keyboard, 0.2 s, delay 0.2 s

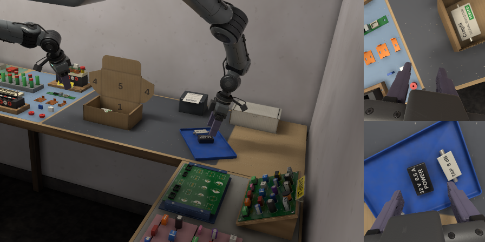R 183 671 1394, -23 97 0, -1 0 100, 78. L -445 575 1522, 12 93 36, 61 21 -76, 45. Base. Camera 736, 4 42 91, 100 -9 0

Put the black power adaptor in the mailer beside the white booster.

R> a4 f15 e1 x38
